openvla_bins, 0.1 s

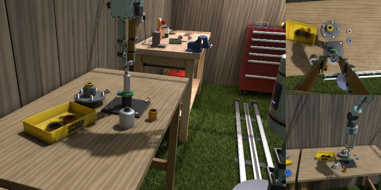R -65 -152 1050, -3 93 36, 48 -30 82, 49. Base. Camera 460, 3 -93 -36

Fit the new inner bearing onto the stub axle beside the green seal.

128 137 132 128 128 128 57 128 128 128
